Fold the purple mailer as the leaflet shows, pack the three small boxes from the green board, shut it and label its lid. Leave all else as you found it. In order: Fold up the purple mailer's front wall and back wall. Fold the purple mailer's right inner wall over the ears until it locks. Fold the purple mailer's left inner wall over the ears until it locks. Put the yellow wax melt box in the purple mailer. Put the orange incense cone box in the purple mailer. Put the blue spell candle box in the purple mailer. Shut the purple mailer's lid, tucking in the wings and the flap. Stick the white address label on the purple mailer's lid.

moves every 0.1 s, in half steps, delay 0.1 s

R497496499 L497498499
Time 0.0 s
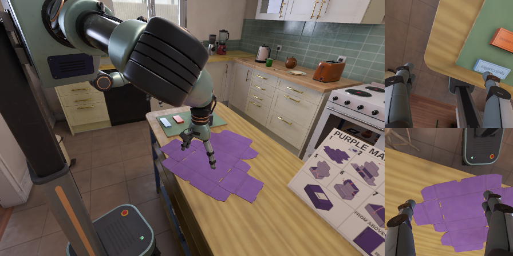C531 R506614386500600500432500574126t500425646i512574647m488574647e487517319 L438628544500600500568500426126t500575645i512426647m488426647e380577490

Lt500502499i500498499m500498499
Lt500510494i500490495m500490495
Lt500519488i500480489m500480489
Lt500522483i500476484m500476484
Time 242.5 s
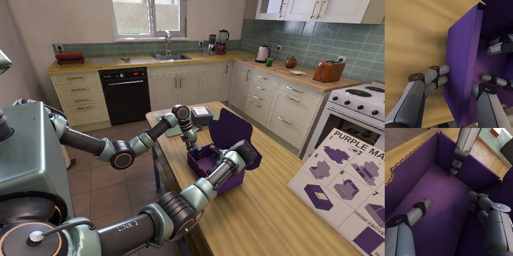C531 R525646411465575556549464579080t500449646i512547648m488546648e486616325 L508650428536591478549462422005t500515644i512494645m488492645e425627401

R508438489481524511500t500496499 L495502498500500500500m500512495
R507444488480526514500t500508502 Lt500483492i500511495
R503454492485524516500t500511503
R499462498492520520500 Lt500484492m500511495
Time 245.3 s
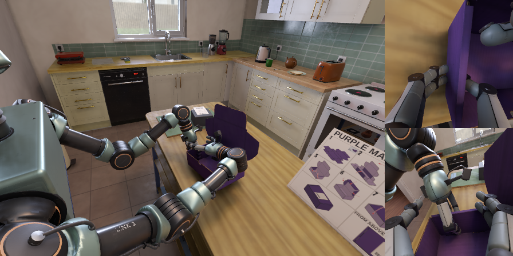C531 R509627426444522579583519553107t500438645i512561647m488561647e484618325 L508650428534592480550464421005t500514644i512493645m488492645e425627400

R497496488 L501500493511500508500
R498498490 L502502495510500506500
R496496491 L500502496510500506500
R496496491 L500502496510500506500
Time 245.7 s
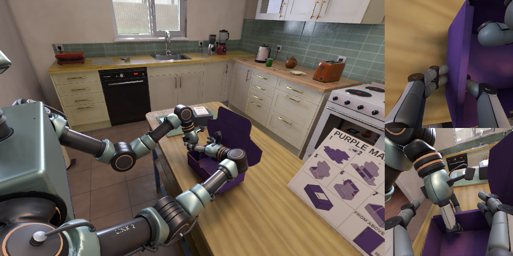C531 R509627424444522580583519553112t500435645i512564647m488564646e483620324 L508650428530595488552473419005t500514644i512493645m488492645e428626397

R497496493 L500502496507502506500t500483492i500509497
R497498495
L499502498
hold
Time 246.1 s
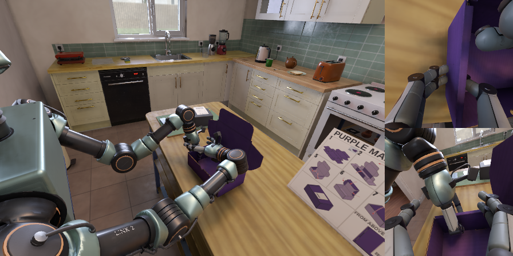C531 R508626423444522579583519553112t500435645i512564647m488564646e482621323 L508650427527596492552478417005t500514644i512493646m488492645e430625395

hold
hold
R500508500501500502500
R499516503500500504500 L499504498
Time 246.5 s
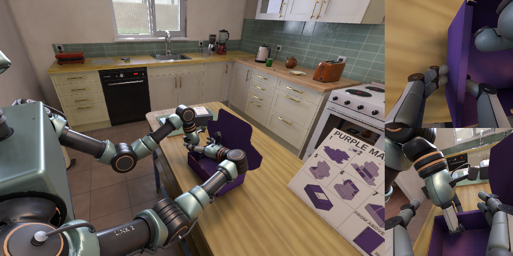C531 R508626423444522579582519553112t500435645i512564647m488564646e482621323 L508650427527596492552478417005t500514644i512493646m488492645e430625394

R500520500
R499516498501502502500
R500516496 L499506498
R500518496
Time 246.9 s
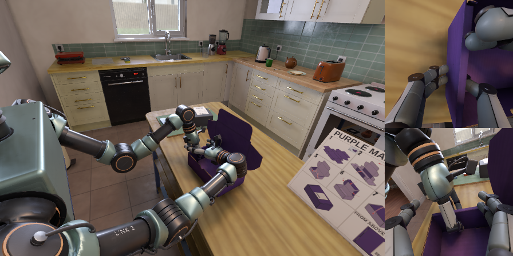C531 R508630424444520580583520553112t500435645i512564647m488564647e483621323 L508650427527596492552478417005t500514644i512493646m488492645e430625394

R500518496
hold
R499516498495502503500
Rm500502500
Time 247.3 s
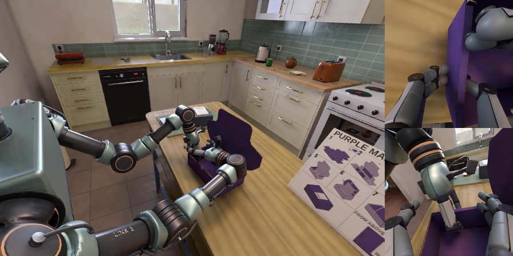C531 R508630423444520581583517553112t500435645i512564647m488563647e482621323 L508650427527596492552478417005t500514644i512493646m488492645e430625394

hold
R498516496m500503500 Lt500484492i500508497m500509496
R500522496 L500506500t500485493i500507498m500508497
R500530496494502505500m500504499 L500508500t500486494i500506498
R502538495 L500510500t500487494m500507497
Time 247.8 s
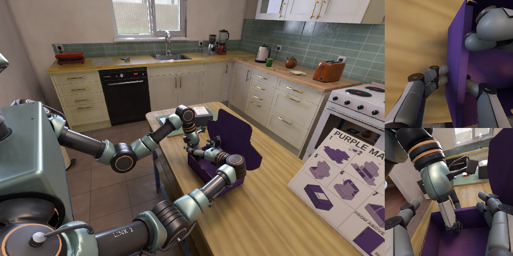C531 R508630423445520581583516553112t500435645i512564647m488563647e482622323 L508650427527596492551478417005t500514644i512493646m488492645e430625395

R501544493490502507500m500505499 Li500505498m500507498
R501544493488502508500m500506499 Lt500488494m500506498
hold
Rm500507498 L498510501t500488495
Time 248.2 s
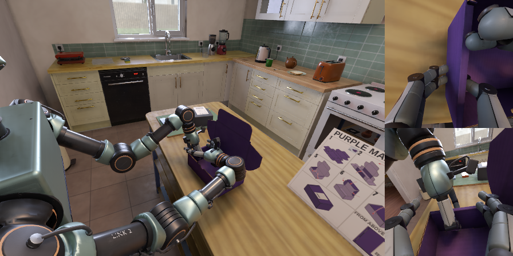C531 R508631423446518582584512553111t500435645i512564647m488561647e482622322 L508650427527596492551478417005t500514644i512492646m488492646e430625395

Rm500508498
hold
Rm500509498
Lt500491496i500504499m500504498
Rm500510497 L500504500t500497499i500501500m500502500
L500498500496500502500t500501500i500499500m500499500
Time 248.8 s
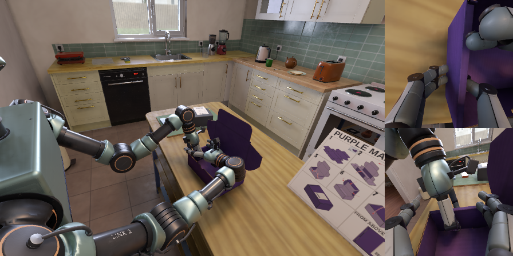C531 R508631423446518582584511553111t500434645i512564647m488561647e482623322 L508650427528596492551478417006t500515644i512492646m488492645e430625395

R502536495m500511497 L502478499493502499500t500502500i500498500m500498500
R500532496482504513500 L504456498488506494500t500503500i500497500m500497500
R500528496m500512497 L505434497483508488500t500504500i500496500m500496500
R500524496m500512497 L507426497481510487500t500513501i500482500m500484500
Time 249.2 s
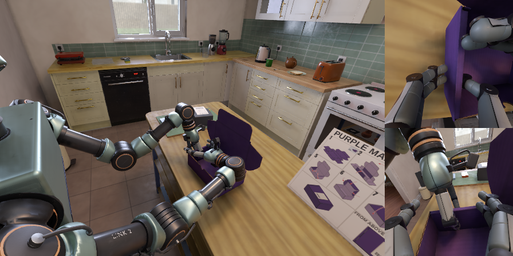C531 R508631423446519582584512552111t500434645i512564647m488562647e481623322 L508646427528595487550474417011t500517644i512489646m488489646e430624397

R500522496m500512497 L512424492488508488500t500513501i500479499m500481500
R500522496487500510500m500512497 L517432485496504491500t500508501i500485499m500486500
R502522495 L523456474i500495500m500494500
Rm500512497 L525482468502500499500m500499500
